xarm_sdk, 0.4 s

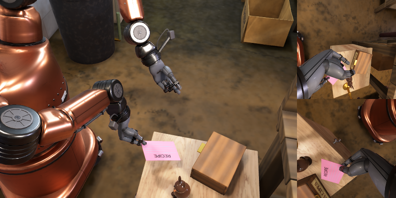R 513 -12 645, 87 -2 -50, -50 -6 -86, 0, tips 13 30 104, 14 40 105, 5 37 54, -9 35 49. L 585 132 784, 84 -47 -26, 12 -32 94, 11, tips 12 -22 105, 13 -56 105, 5 -36 63, -9 -34 55. Camera 704 -479 1394, -23 64 -73, 94 33 0
right.set_servo_cartesian([512.6, -12.4, 644.6, -120.0, -3.5, -89.0])
right.set_gripper_position(0)
right.move_thumb(12.6, 30.5, 104.5)
right.move_index(14.4, 40.4, 104.6)
right.move_middle(5.3, 37.0, 54.4)
right.move_ring(-8.5, 34.8, 48.6)
left.set_servo_cartesian([584.7, 132.5, 783.6, 105.7, -12.5, 57.6])
left.set_gripper_position(116)
left.move_thumb(12.5, -22.4, 104.6)
left.move_index(12.8, -55.5, 105.2)
left.move_middle(5.2, -36.3, 62.9)
left.move_ring(-8.6, -33.6, 55.2)

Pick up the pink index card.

right.set_servo_cartesian([527.0, -41.7, 683.7, -124.8, -8.5, -73.0])
right.move_thumb(13.7, 40.6, 100.7)
right.move_index(14.4, 39.4, 103.6)
right.move_middle(5.3, 38.0, 52.8)
right.move_ring(-8.5, 35.3, 47.1)
left.set_servo_cartesian([617.0, 103.8, 697.6, 104.4, -5.6, 61.4])
left.set_gripper_position(119)
left.move_thumb(12.4, -22.1, 104.6)
left.move_index(12.6, -55.9, 105.3)
left.move_ring(-8.6, -33.6, 55.1)
